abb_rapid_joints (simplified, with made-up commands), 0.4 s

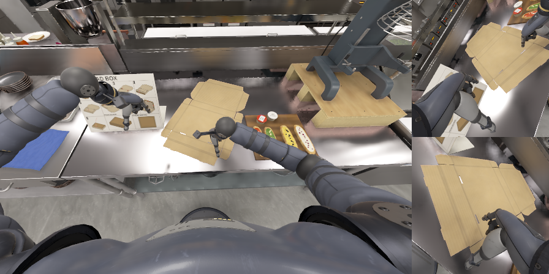R joints 36 27 -60 107 27 -88 53, 457 -73 69, -26 -4 -96, 95 14 -26, 72, tips 15 -12 123, 15 106 124, 6 44 74, -10 40 66, -21 39 60. L joints 59 60 -56 114 70 -75 15, 505 240 246, -11 11 -99, -83 54 15, 72, tips 15 12 123, 15 -105 124, 6 -44 75, -10 -40 66, -21 -39 60. Torso joints 868. Base. Head -4 57. Camera 120 -5 676, 54 -4 -84, -7 -100 0
T_ROB_R: MoveAbsJ [35.9,27.2,-59.9,107.3,27.4,-87.9,52.6], v10, fine, tool0;
T_ROB_R: g_MoveTo 72.0;
T_ROB_R: Set_thumb [15.1,-12.3,123.0];
T_ROB_R: Set_index [15.4,105.5,123.8];
T_ROB_R: Set_middle [5.9,43.9,74.1];
T_ROB_R: Set_ring [-9.9,39.9,66.3];
T_ROB_R: Set_little [-21.4,39.1,59.6];
T_ROB_L: MoveAbsJ [59.2,59.7,-56.2,113.9,69.7,-74.9,14.8], v10, fine, tool0;
T_ROB_L: g_MoveTo 71.9;
T_ROB_L: Set_thumb [15.1,12.3,123.0];
T_ROB_L: Set_index [15.0,-105.5,123.6];
T_ROB_L: Set_middle [6.1,-43.9,74.7];
T_ROB_L: Set_ring [-9.7,-40.3,66.4];
T_ROB_L: Set_little [-21.4,-39.4,59.9];
Set_torso [867.8];
Set_base [0.0,0.0,0.0];
Set_head [-4.1,57.0];

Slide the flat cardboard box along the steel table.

T_ROB_R: MoveAbsJ [35.9,27.2,-59.8,107.2,27.5,-87.8,52.5], v10, fine, tool0;
T_ROB_R: g_MoveTo 71.4;
T_ROB_R: Set_thumb [14.9,-12.0,123.1];
T_ROB_R: Set_index [15.7,105.7,124.2];
T_ROB_R: Set_middle [5.9,43.9,74.0];
T_ROB_R: Set_ring [-10.0,40.4,66.8];
T_ROB_R: Set_little [-20.9,39.4,59.7];
T_ROB_L: MoveAbsJ [56.4,48.0,-62.5,100.0,67.8,-69.5,-1.7], v300, fine, tool0;
T_ROB_L: Set_thumb [15.1,12.0,123.1];
T_ROB_L: Set_index [14.9,-105.7,124.2];
T_ROB_L: Set_middle [6.1,-43.2,74.8];
T_ROB_L: Set_ring [-9.8,-40.4,66.4];
T_ROB_L: Set_little [-21.2,-39.5,59.8];
